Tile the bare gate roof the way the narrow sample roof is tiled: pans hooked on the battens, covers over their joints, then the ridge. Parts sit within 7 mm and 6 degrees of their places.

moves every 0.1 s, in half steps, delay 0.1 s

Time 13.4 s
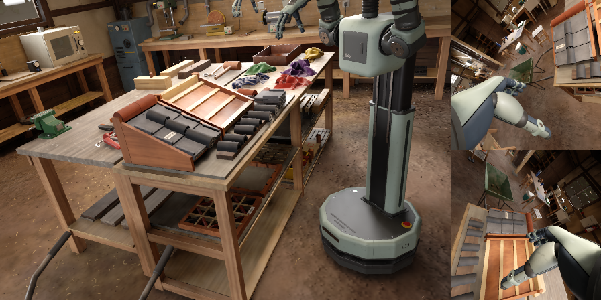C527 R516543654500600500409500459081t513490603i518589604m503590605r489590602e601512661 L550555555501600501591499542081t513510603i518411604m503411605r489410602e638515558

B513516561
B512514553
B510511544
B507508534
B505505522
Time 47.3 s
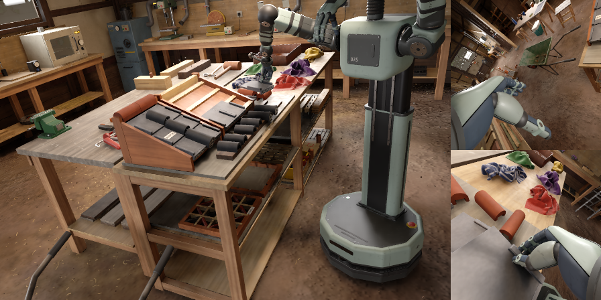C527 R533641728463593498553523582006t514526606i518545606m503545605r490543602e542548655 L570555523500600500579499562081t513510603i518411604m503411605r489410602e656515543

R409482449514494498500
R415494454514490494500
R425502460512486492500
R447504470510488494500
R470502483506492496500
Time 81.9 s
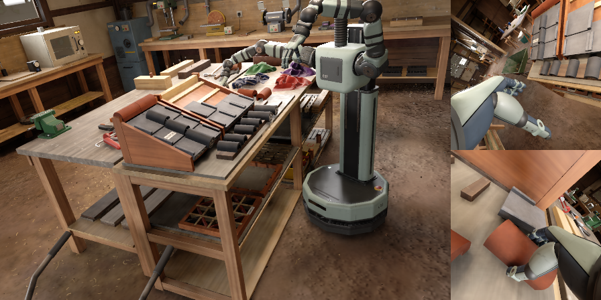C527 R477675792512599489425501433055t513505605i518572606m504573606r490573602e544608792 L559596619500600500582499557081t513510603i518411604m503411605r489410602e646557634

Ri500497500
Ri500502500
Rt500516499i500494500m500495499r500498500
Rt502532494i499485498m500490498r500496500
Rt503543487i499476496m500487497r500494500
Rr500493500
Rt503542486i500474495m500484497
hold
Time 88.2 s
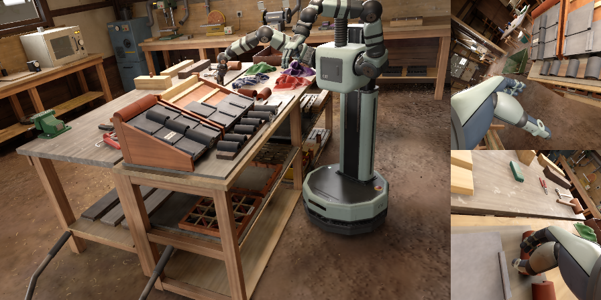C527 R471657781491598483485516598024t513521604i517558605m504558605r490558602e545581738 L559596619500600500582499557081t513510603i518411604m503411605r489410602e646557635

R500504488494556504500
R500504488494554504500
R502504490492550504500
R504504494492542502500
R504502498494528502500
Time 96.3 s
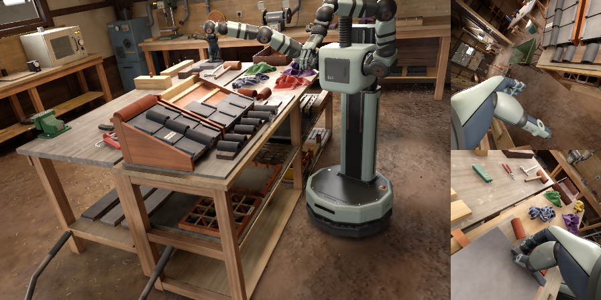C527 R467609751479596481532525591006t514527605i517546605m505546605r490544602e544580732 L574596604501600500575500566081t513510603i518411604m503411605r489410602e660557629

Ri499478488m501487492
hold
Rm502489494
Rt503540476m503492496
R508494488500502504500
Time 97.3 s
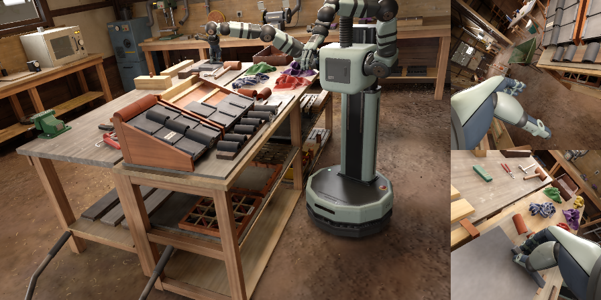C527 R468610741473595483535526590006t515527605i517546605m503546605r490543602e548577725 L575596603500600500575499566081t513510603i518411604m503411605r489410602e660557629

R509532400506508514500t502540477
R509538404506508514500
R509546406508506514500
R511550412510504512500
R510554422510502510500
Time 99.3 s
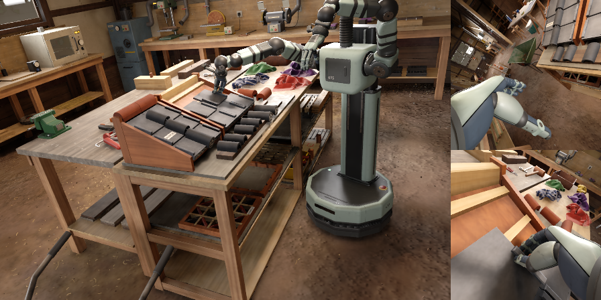C527 R468641701456590500534517592006t513527605i517546605m503546605r490545602e553591697 L575596603500600501575499566081t513510603i518411604m503411605r489410602e660557629

R496506488496498502500
R498504490494498504500
R502504494494496504500
R506506498492496504500m501486493r501495498
R508502498
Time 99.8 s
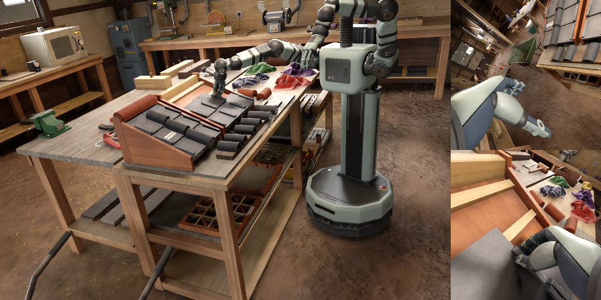C527 R466644699455589496532521592006t512528605i517546605m503546605r490545602e552593697 L575596603500600500575499566081t513510603i518411604m503411605r489410602e660557629

R508500498498498502500
R508500498m498484491
R508500498i499479489m497483490
hold
Rt504540477m500485492
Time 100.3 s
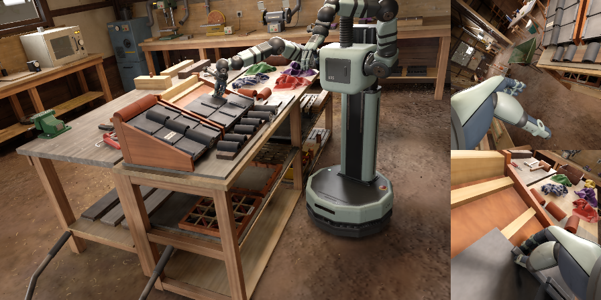C527 R468644698454588494531522592006t513527605i517546605m505546605r490545602e553590697 L575596603500600501575499566081t513510603i518411604m503411605r489410602e660557629

hold
hold
R504496500m503488494r500496498
hold
Rm502487493
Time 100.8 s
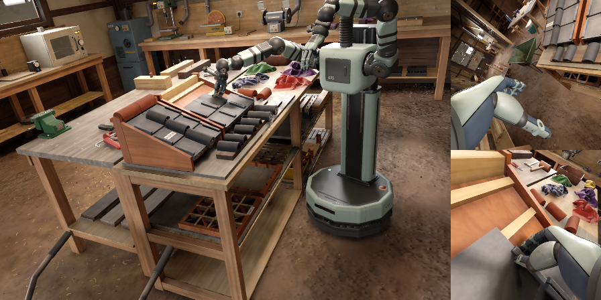C527 R468644698454589494531522593006t513527605i517546605m505546605r490545602e553590697 L575596603500600501575499566081t513510603i518411604m503411605r489410602e660557629

Rm498483490
R502498502t503538480i499481490
Rt501518494i500491497m500493497r500498499
R504498500t501500500i501500500m503500500r501500500
R504498500500500500500t501500500i500501500m504502501r500501500
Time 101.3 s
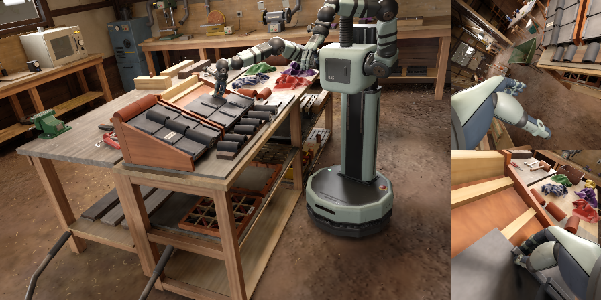C527 R468644698454589494531522593007t513526605i517546605m505546605r490545602e553590697 L575596603500600501575499566081t513510603i518411604m503411605r489410602e660557629

Rt500500499m502502500r500501500
Rt500500499i499501500m501502500r500501500
Rt500499500i500502500m501502500r500503500
Rt500496500i500506500m501506500r500507500
Rt499494500i500510500m500508500r500511500
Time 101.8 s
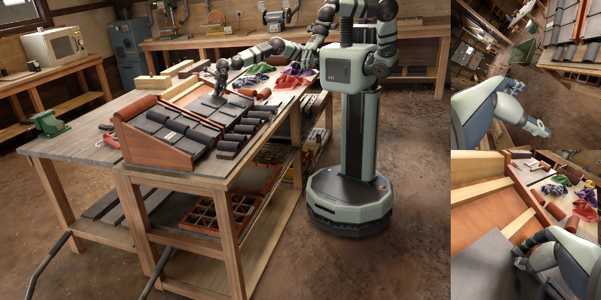C527 R468644698454589494531522593013t513524605i518549605m507549606r490548602e553590697 L575596603500600501575499566081t513510603i518411604m503411605r489410602e660557629

Rt499496499i500508500m498507499
Rt500499499
Rt500501500m497502500
hold
hold
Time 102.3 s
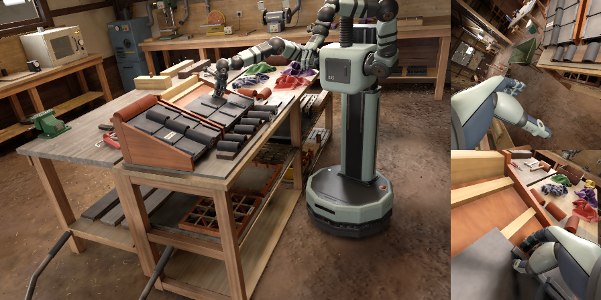C527 R468644698454589494531522593025t513520604i518557605m505557605r490558602e553590697 L575596603500600501575499566081t513510603i518411604m503411605r489410602e660557629

Rt500501500m499500500
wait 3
R502490502e496498500 L502492500e496494498
R502478502e496486500 L502478500e496482498
R504466502e498472500 L504466502e496468498
R504456500e498466500 L504458502e496460500
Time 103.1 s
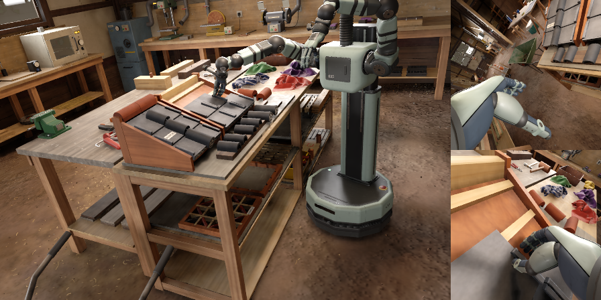C527 R467641698454589494531522593024t513521605i518557605m504558605r490558602e553588697 L575593603500600501575499566081t513510603i518411604m503411605r489410602e660555629

R504446500e498462500 L504448502e494456504
R504444502e498462500 L502446500e492458506
R502450502e496464500 L502450500e492460504
R502460500e496468500 L502460500e494462498
R502462500e496468500 L502462502e496462498
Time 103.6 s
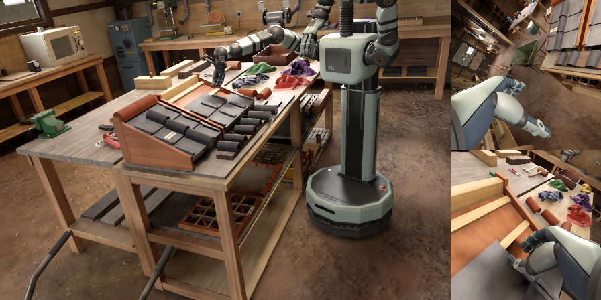C527 R468628698454589494531522593024t513521605i518557605m504558605r490558602e554576697 L575580603500600500575500566081t513510603i518411604m503411605r489410602e659543630

R504458500e496466500 L502460502e496462498
R504460502e496466500 L504458502e496460498
R504460502e496464500 L504458500e496460498
R504458502e496464500 L504460500e496460498
R504454502e496464500 L502456500e494460500
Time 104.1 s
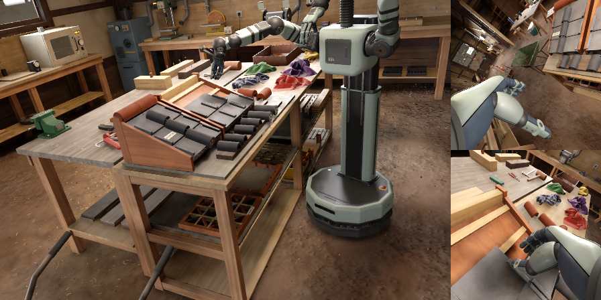C527 R468618698454589494531522593024t513521605i518557605m504558605r490558602e554566697 L575569603500600501575499566081t513510603i518411604m503411605r489410602e659532630

R502456500e496466500 L502458500e494460498
R502458500e496466500 L502458502e494460500
R504458502e496466500 L502458502e494460498
R504458502e496464500 L504458502e496460498
R504462502e496466500 L504464500e498460494
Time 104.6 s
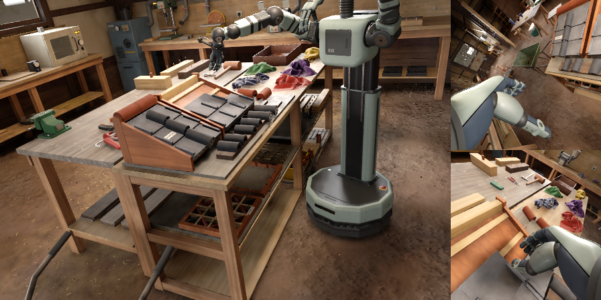C527 R468606698454589494531522593024t513521605i518557605m504558605r490558602e554554697 L575558603500600501575499566081t513510603i518411604m503411605r489410602e659521630

R504472502e496472498 L504474500e498466492
L502488500e496482494
R502496500 Le494498498
L502498500
hold
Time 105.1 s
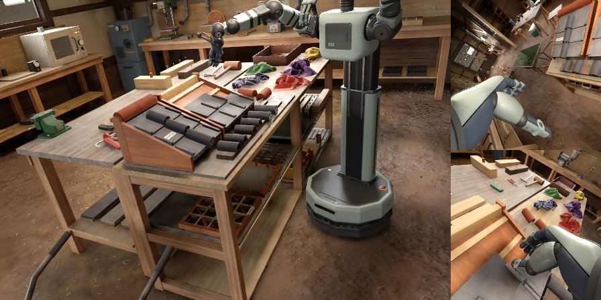C527 R468602698454589494531522593024t513521605i518557605m504558605r490558602e553547697 L575554603500600501575499566081t513510603i518411604m503411605r489410602e660514629

hold
R512498510500498496500
R519500521502496488500
R533502539507492474500
R544506557511488464500
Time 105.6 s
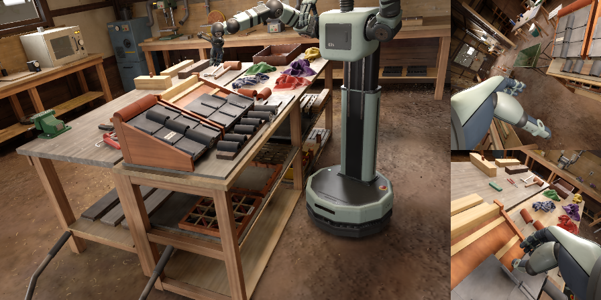C527 R470602701460591495530519594024t513521605i518557605m504558605r490558602e554546697 L575554603500600501575499566081t513510603i518411604m503411605r489410602e660514629

R556510574511484454500
R568510584510480446500
R573510592506480442500
R577512598502482442500
R579514600498482442500
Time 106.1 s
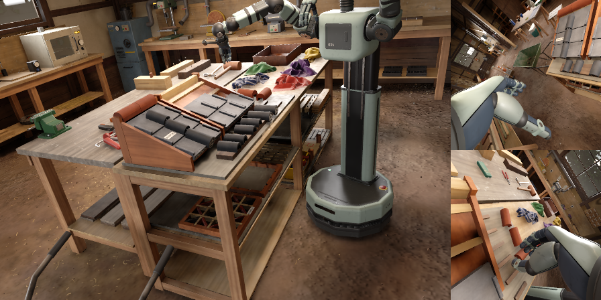C527 R488606723506600500518499598024t513521605i518557605m504558605r490558602e555541700 L575554603500600501575499566081t513510603i518411604m503411605r489410602e660514629

R579518598494480444500
R579522596488480448500
R581526596483480450500
R583532596481478451500
R583538594479476455500
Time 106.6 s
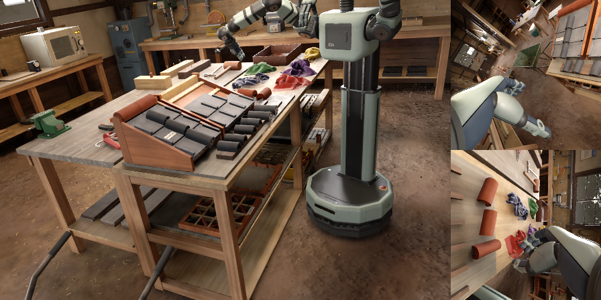C527 R510612749553584496500505600024t513521605i518557605m504558605r490558602e554539705 L575554603500600501575499566081t513510603i518411604m503411605r489410602e660514629

R581540592477474459500e474532503
R583544590477474461500e470544501
R583544590479472463500e468550503
R583544588481472463500
R585542589481470463500
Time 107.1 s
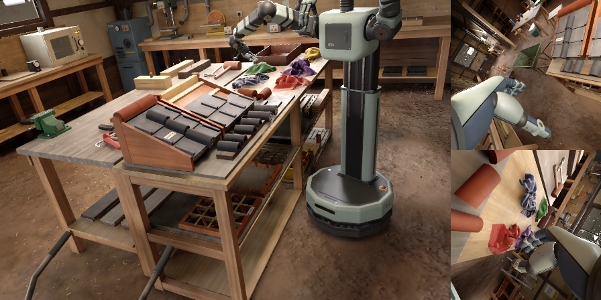C527 R532622774581558499482528594024t513521605i518557605m504558605r490558602e547548706 L575554603500600501575499566081t513510603i518411604m503411605r489410602e660514629

R587542589481468465500
R587538589483466465500
R590534587483464463500
R592528587483464461500
R594524587483464459500
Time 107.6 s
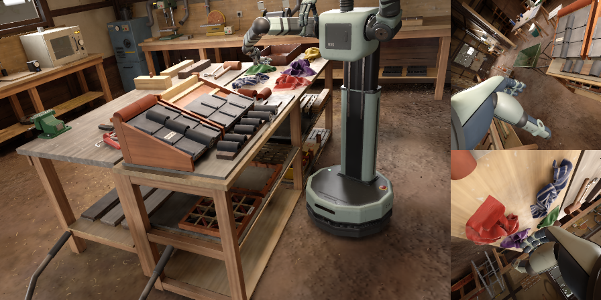C527 R556632799594528519469551580024t513521605i518557605m504558605r490558602e538566710 L575554603500600500575499566081t513510603i518411604m503411605r489410602e660514629

R596520585481462457500e483592532
R596514583481462455500e491598532
R596508579481462455500e495588544
R596506577481464455500e501586550
R598500575479464453500
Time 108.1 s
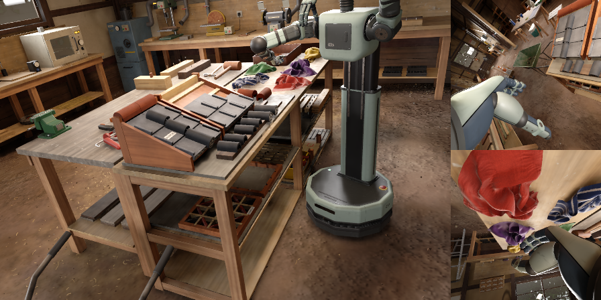C527 R581635822587495548472576558024t513521605i518557605m504558605r490558602e534590720 L575554603500600501575499566081t513510603i518411604m503411605r489410602e660514629

R600496571477464453500
R602494567477466453500
R602490563477468453500
R606484561475468453500
R610482559473468455500
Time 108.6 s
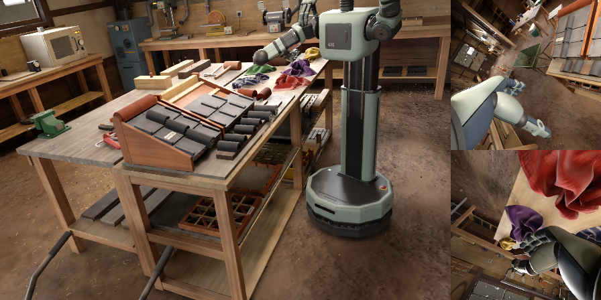C527 R606633842561474575496593535024t513521605i518557605m504558605r490558602e537611739 L575554603500600501575499566081t513510603i518411604m503411605r489410602e660514629

R608480557473470457500e551552606
R607478553473470459500e561544608
R599478547475470463500
R587480543479472469500
R577486538481474471500
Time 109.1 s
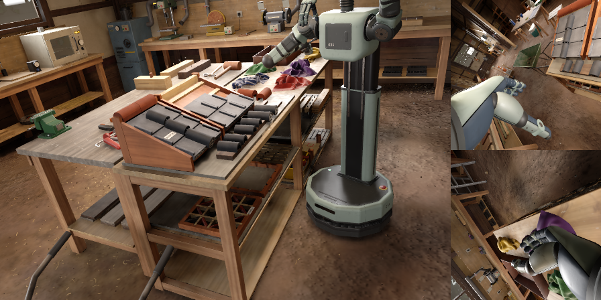C527 R632628857527477593525595516024t513521605i518557605m504558605r490558602e552624767 L575554603500600501575499566081t513510603i518411604m503411605r489410602e659514629

R571492536481474471500
R571500532479472471500
R575508530477470469500
R581518526477466467500
R585528520475462463500
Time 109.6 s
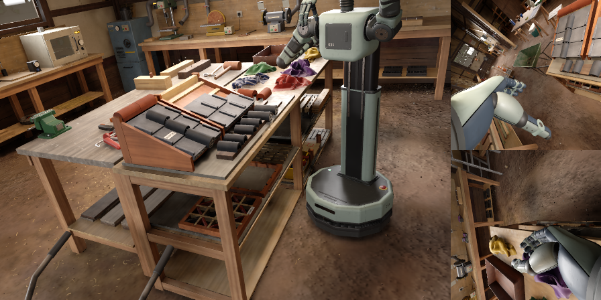C527 R650628867496493600548587508024t513521605i518557605m504558605r490558602e574632784 L575554603500600501575499566081t513510603i518411604m503411605r489410602e659514629

R586538512475460461500
R588544503477460461500
R584546490481458461500
R581544482485458462500
R569536478489460464500
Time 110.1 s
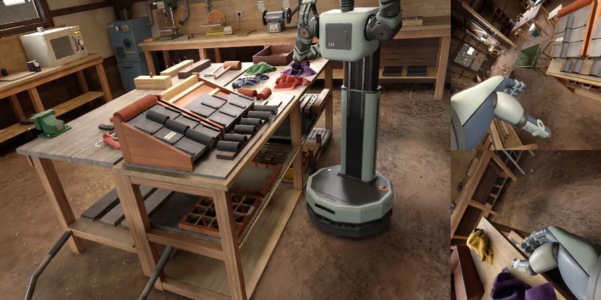C527 R671641868461520590572567516024t513521605i518557605m504558605r490558602e601631793 L575554603500600500575499566081t513510603i518411604m503411605r489410602e659514629

R555528478493466470500
R537518481497476478500
R522510489498486488500
R510504494498494494500
L500500500
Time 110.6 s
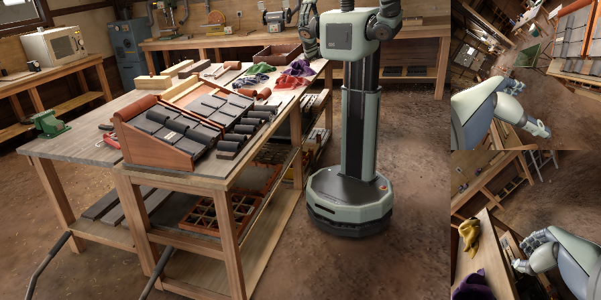C527 R682647864447534578579552532024t513521605i518557605m504558605r490558602e618629794 L575554603500600500575500566081t513510603i518411604m503411605r489410602e659514629

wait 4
R500500498
hold
hold
hold
B502501500
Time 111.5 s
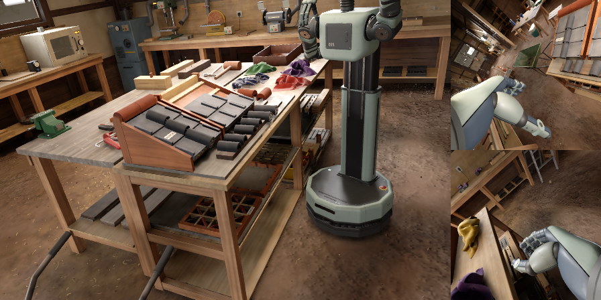C527 R682647863447535578580552531024t513521605i518557605m504558605r490558602e619629794 L575554603500600500575500566081t513510603i518411604m503411605r489410602e659514629

B507504501
B514509503
R498496494 B522515505
B530520506
R498494490502500500500 B537524507
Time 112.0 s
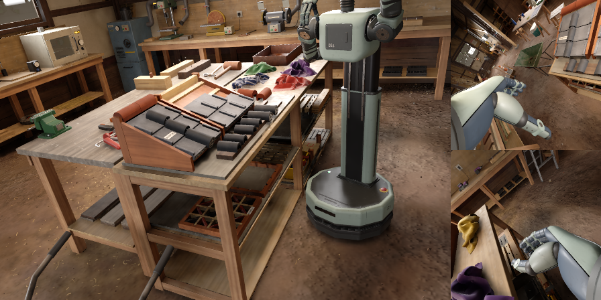C527 R678648856446535577579552532024t513521605i518557605m504558605r490558602e616629787 L574553595500600500574500567081t513510603i518411604m503411605r489410602e658514623

B543527508
B548531509
B551534509
B555536510
B557537511
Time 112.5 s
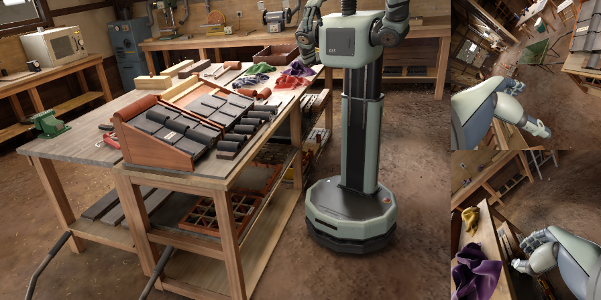C527 R665647828444534575578552535024t513521605i518557605m504558605r490558602e606629759 L570553564500600500572500569081t513510603i518411604m503411605r489410602e653514596

B558538511
B559538511
B559538511
B556537511
B554535510
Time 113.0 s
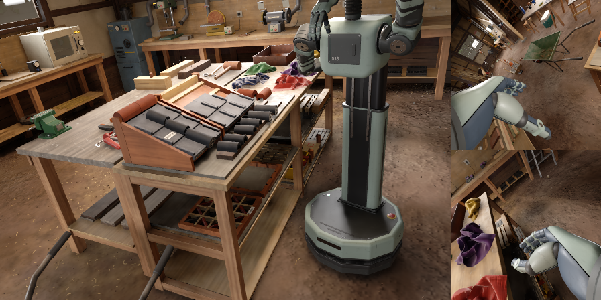C527 R650647792441534573577551538024t513521605i518557605m504558605r490558602e594629721 L566554523500600501569499572081t513510603i518411604m503411605r489410602e648514560

B550532509
B545529509
B539526508
B534522506
B527518505
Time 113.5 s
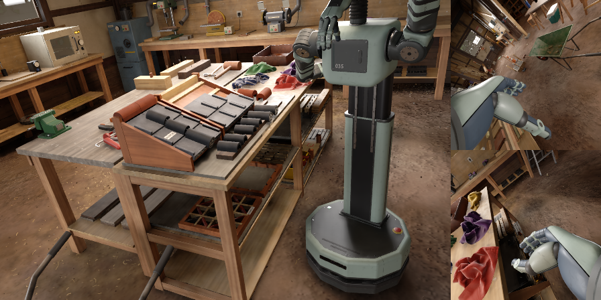C527 R640647763438534571575551541024t513521605i518557605m504558605r490558602e586629689 L564554492500600501567499575081t513510603i518411604m503411605r489410602e645514530

B520513504
B512508502
hold
hold
hold
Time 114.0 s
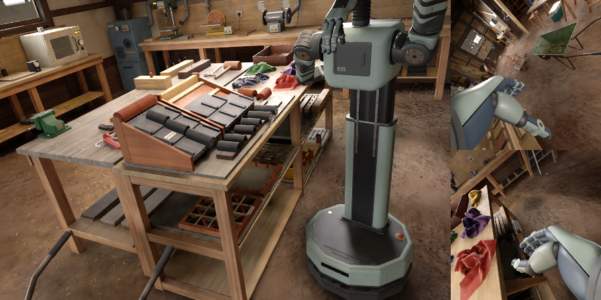C527 R637647754438534571575551541024t513521605i518557605m504558605r490558602e584629677 L564554482500600501566499575081t513510603i518411604m503411605r489410602e645514519

hold
hold
hold
hold
hold
